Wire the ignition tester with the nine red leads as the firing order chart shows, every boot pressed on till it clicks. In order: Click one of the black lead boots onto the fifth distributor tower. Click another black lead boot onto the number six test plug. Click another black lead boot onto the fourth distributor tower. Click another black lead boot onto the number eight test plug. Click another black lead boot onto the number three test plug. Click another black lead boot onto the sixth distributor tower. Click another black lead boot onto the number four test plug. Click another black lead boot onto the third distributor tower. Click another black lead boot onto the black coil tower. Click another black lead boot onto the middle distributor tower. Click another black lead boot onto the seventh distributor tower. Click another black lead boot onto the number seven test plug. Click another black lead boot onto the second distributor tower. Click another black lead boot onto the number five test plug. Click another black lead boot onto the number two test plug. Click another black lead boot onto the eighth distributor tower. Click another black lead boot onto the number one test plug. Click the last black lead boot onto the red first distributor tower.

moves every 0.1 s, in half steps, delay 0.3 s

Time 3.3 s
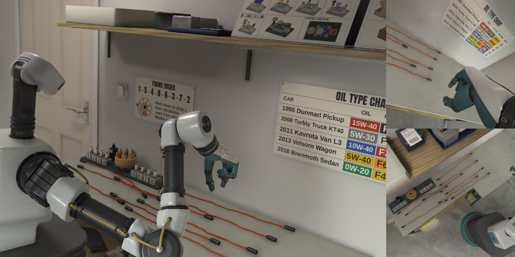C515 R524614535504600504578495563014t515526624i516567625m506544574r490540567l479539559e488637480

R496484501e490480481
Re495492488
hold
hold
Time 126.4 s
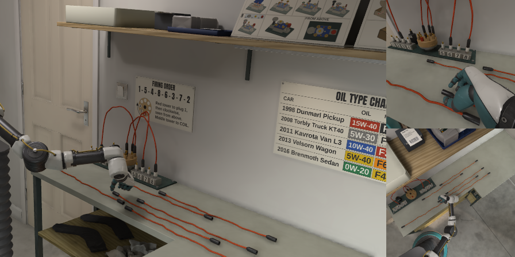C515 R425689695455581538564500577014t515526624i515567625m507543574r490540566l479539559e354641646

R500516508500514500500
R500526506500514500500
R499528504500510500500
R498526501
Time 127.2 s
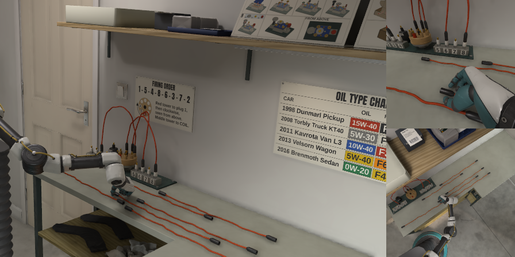C515 R426696697458581541570500571014t515526624i515567625m507543574r490540566l479539559e352644646

Rt499504500i500496500
hold
Ri500496500
Rt499504500i500496500
Rt499504500i500495500
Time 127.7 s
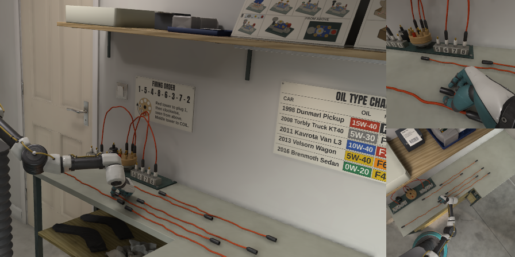C515 R426697696458581541570500571014t516526624i515567625m507543574r490540566l479539559e353644647

Rt499504500i500495500
Rt499504500i501494500
Rt499505500i501494500
Rt499501499i500498499
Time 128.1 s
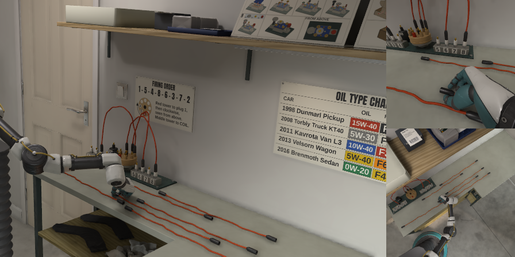C515 R426697697458581542570500571008t516530624i515563626m507543574r490540566l479539559e353644647

Rt499507498i501492497m500500499r500500499l500500499
Rt500513495i502486494m500500497r500500497l501500497
Rt501518494i503483494
R496498501m500500497r500500497l501501497
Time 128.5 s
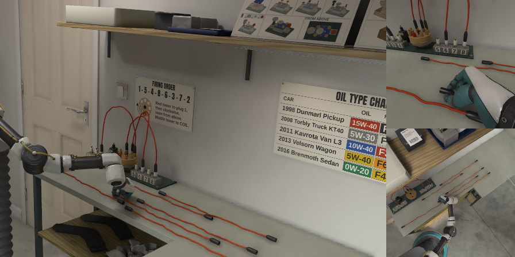C515 R426697697458581542570500571004t516532625i516560626m507543574r490540566l479539559e353644647

R496492501m500500497r500500497l501501497
R496484501m500500497
R498478501t500514495i501487495m500500497r500500497l500500498
R496478499t500509497i501492497m500500497l500500498
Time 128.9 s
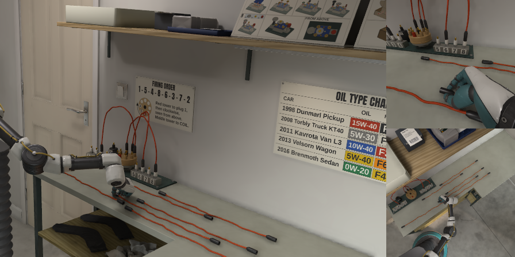C515 R426697696458581541570500571003t517533624i516558625m507543571r490540563l479539556e352644647

R496484501t500507498i501493498m500500497r500501497
Rm500500497l500501498
Rm500501498
Rr499501499
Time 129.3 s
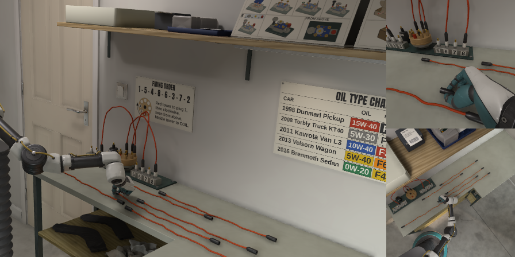C515 R426695697458581541570500571003t516533624i516559625m507543567r490540559l479540553e352643645

hold
R496486499500500498500t502512497i502488496r499501500l500501500
R496472499500498494500t502516495i503484494r500501499
R491450504499494487500m500501499
R479428517499486479500t501517495i502483494r500501499
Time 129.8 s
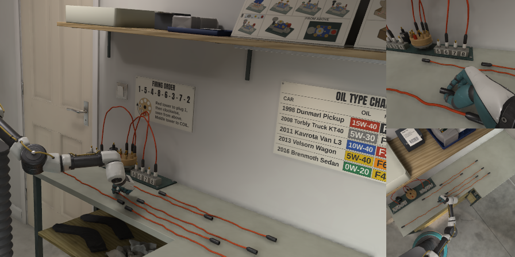C515 R426694697458581541570500571004t516533624i516559626m507544564r490542557l479541552e352643645

R465422532501480471500t502517495
R451436547500478467500l500500499
R440458557500478467500t502518493i503481492
R438472558500478467500t502516494i503483493
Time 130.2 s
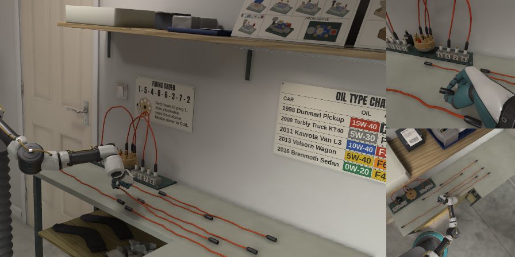C515 R425686698462584539567495574003t516534624i517559626m507545563r490542556l478542551e351640638

R440482557502476468500
R445486554502476468500t502519494i503482493
R445490552501476465500t502517494i503484494
R448490551501478465500
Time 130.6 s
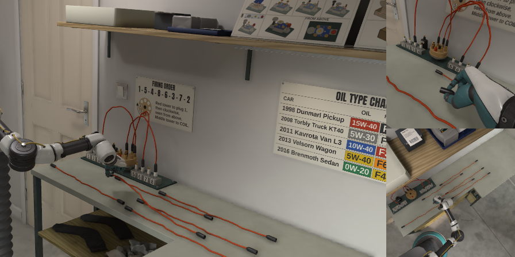C515 R415677708477591534552482583003t516534624i516558625m507545563r490543556l478542551e348633627

R448490549501478465500
R448490549500478467500
R449492547500478467500
R451492545500478467500
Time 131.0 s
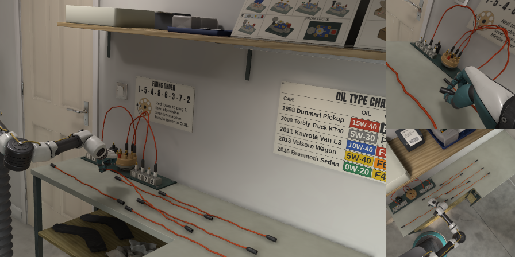C515 R406676718493594532532472590003t516534624i516558626m507545563r490543556l478542551e345632624

R453492546500476467500
R453492548501476465500
R455490548501476465500
R456490551501478465500
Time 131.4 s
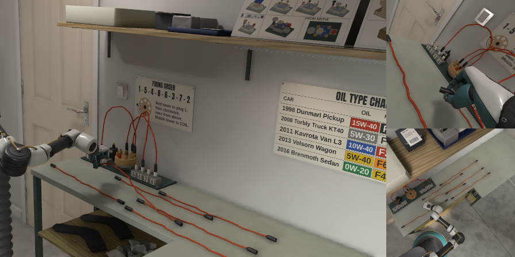C515 R397674727510594533511466593003t517534624i516558626m507545563r490543556l478542551e342639625

R459490554500478467500
R463490555500478467500
R467490558500476467500
R470488560501476465500
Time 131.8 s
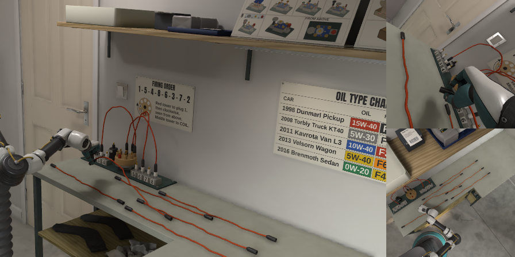C515 R389673736527590536488466593003t517534624i516558626m507545563r490543556l478542551e336653633

R474488561500476467500
R479486565500478467500
R487486569498478467500
R492484572499478465500
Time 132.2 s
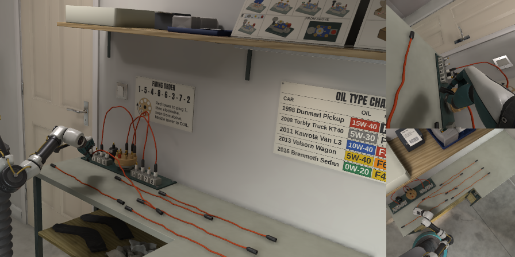C515 R383671747540582541466471590003t517534624i516558626m507545563r490543556l478542551e328668650

R495484575501478465500
R498486580501476465500
R509490587500476467500
R524496593500478467500
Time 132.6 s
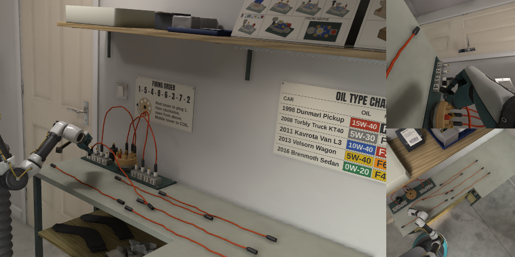C515 R381668761551571548447482583003t518534624i516558626m507545563r490543556l478542551e321676672

R540506587501484473500
R548514572500490484500t499520493i503480492
R544514553t500524491i504477490
R534510536t500527489i505473488
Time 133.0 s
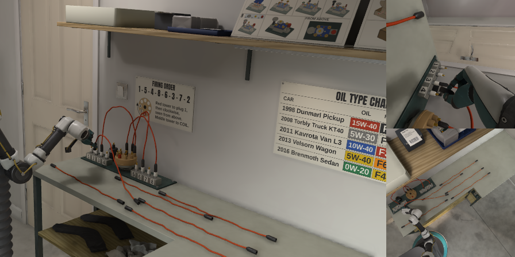C515 R383667778558559557432495573003t518534624i516558626m507545563r490543556l478542551e318675694

R521506522t501530486i506470485
R511502513t501528487i506472486m500500499
R504500507t499521492i504479491r500501499
Rt498515495i503483494
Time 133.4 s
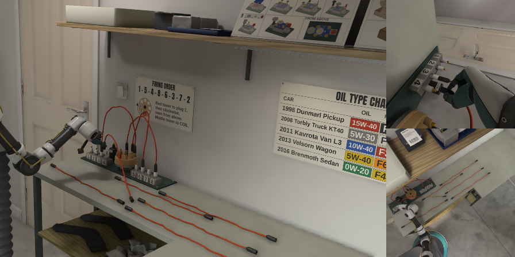C515 R392670790559555560429500570003t518534624i516558625m507545563r490543556l478542551e323669703

R498496500
hold
hold
hold
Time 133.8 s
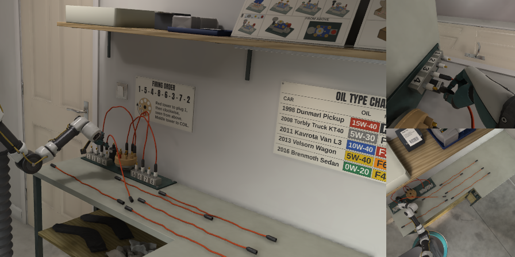C515 R394671792559555560429500570003t517534624i516558626m507545562r490544555l478542550e324668705

hold
R498500501492502500500
R500506502488502499500
R500510502489500501500
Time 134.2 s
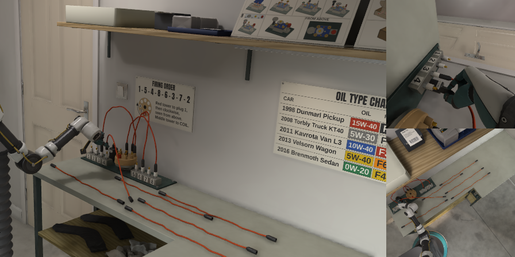C515 R394671792559554560429500570003t517533624i516558626m507545562r490544555l478542550e324668705

R500516498497500503500
R501514494504500507500
R500512494508500508500
R499508496t500518493i503481492
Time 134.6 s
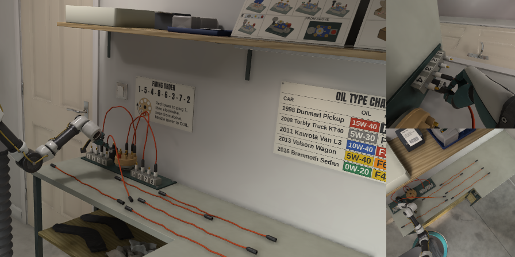C515 R394672792559558556429504571003t517533624i516558626m507545562r490544555l478542550e324667707

R499506498501500502500t501522492i504478490
Rt502525490i505474488
Rt503528488i506471486
Rt503531486i505468483
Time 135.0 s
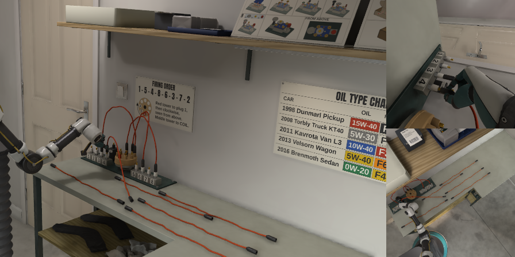C515 R394674792557558559429498571003t516534624i516559626m507545562r490544555l478542550e325668704

Rt504534483i507465480
hold
hold
hold
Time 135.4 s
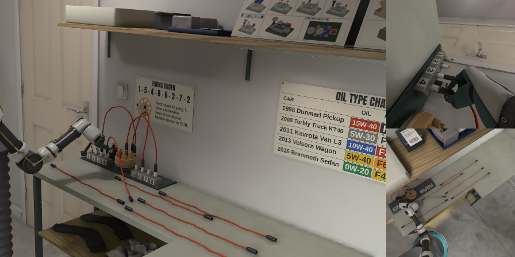C515 R394675792556558559429497571002t516534624i516558626m507545562r490544555l478542550e325668704

hold
hold
R500506498505500505500
R501512496510500511500
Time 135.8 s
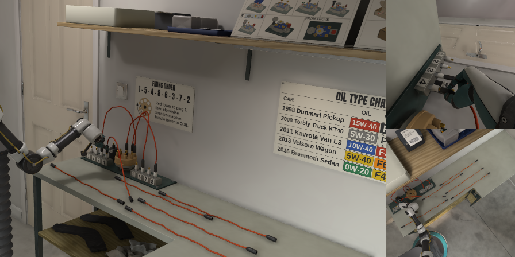C515 R395675792556558559429497571002t516535624i516558626m507545562r490544555l478542550e325668704

R501518494511500513500
R501524494509500513500
R501528494508500510500
R501530496
hold
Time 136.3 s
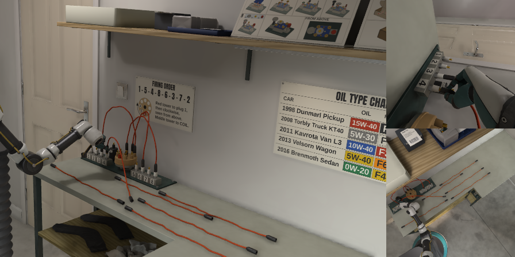C515 R395675791553557562430489570002t515535624i516559626m507545562r490544555l478542550e327668701

R503520497498500501500t508531485
R503520497
hold
hold
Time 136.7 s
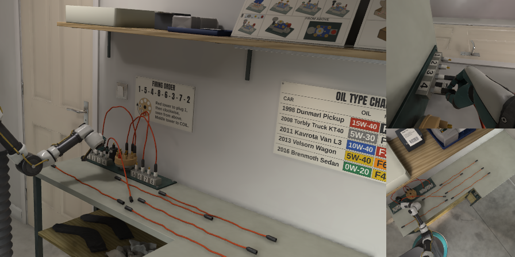C515 R395677791551556565430483569001t512537623i515560626m507545562r490544555l478542550e327669698

Rt510530485i508464480
R503516497494500500500
R500510498491500496500
R498502501485500492500
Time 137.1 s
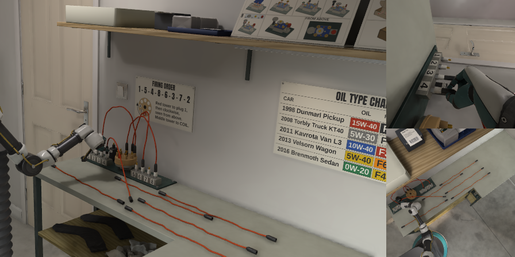C515 R395677791551556566430482569001t512537623i515560626m507545562r490544555l478542550e327669698

R495494503484502490500
R495490503486502490500
R496490501
R496492499t507531485
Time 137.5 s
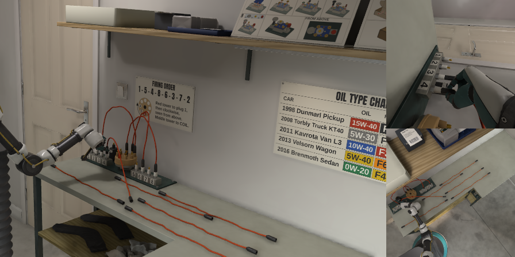C515 R395677791552557564429487570001t514537623i515560626m507545562r490544555l478542550e327669700

Rt507529486i507467482
Rt507531485i508465481
hold
R496496499
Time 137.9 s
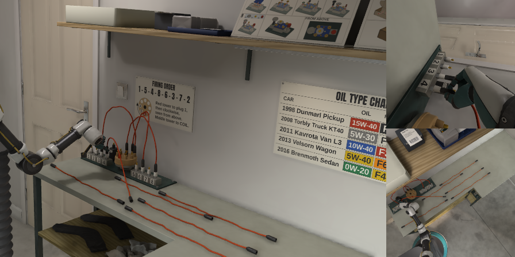C515 R394676792555559560430494571001t516536623i516559626m507545562r490544555l478542550e325669703

R496498501t506529487i507468483
R495498503t503514495i503485494
Rt500500499i500501500
Rt500498500i499503500
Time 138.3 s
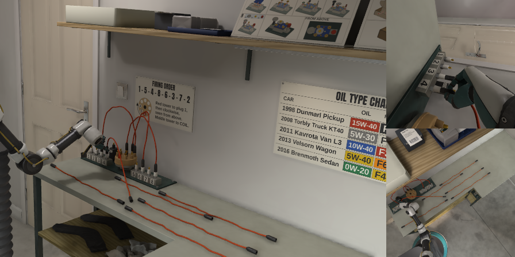C515 R394676792555559560430494571002t516535624i516559625m507545562r490544555l478542550e325669703

R498498501t501497500i499505500
Rt500495500i499507500m500500502r500499502l500499501
Rt500494500i500505500m500499507r500498506l501498505
Rt499496500i500502500m500499505r500498504l501499504
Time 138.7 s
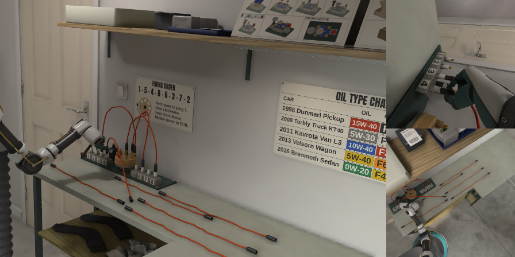C515 R394676792555559560430494571005t515532624i516560626m507545562r490544555l478542550e325669703

Rt500499500m499499507r500498506l500500505
R497494497m499501504r500499505l500499504
R493492494r500499505l501499504
R486488488m500500502r500500502
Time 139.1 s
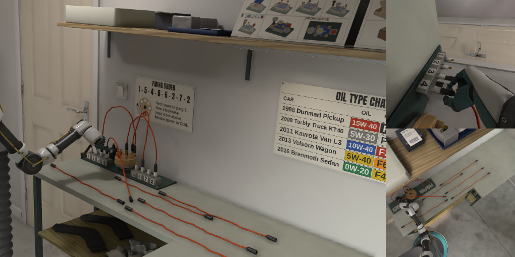C515 R394676792555559560430494571014t515527624i515567625m507544567r490542560l478540554e325668703

R480482482t500499501i500501500m500500502r500500501
R469472469r500500501l500500501
R456462454500502500500t500499500m500500502
R455464433500512500500
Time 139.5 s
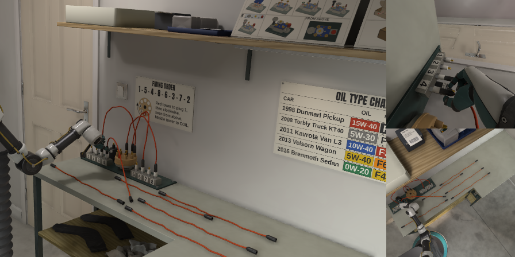C515 R393675791555558560430494571013t515527624i515566625m506545571r490540565l479539559e324669702

R466472417500526502500m500499501
R491486413500536502500
R519494418500540502500
R536502425500540502500
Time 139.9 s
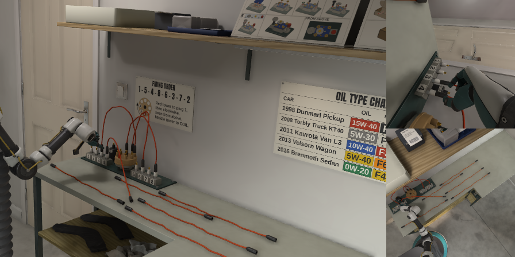C515 R386670782557558558432494573015t515526624i515568626m506544574r490540566l479539560e320673696

R542502432498540501500
R541504438498540501500
R537502443500542502500
R537502445500542502500
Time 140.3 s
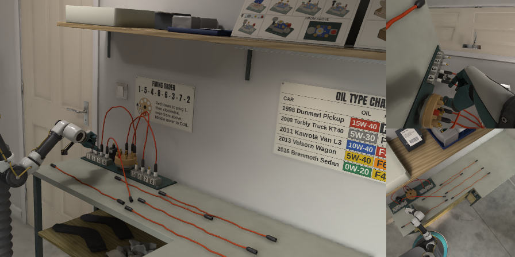C515 R389668765569560542453493588015t515526624i515568626m506543574r490540566l479539560e315678683

R534502447498542501500
R536504449498542501500
R535502451500542502500
R535502451500540502500
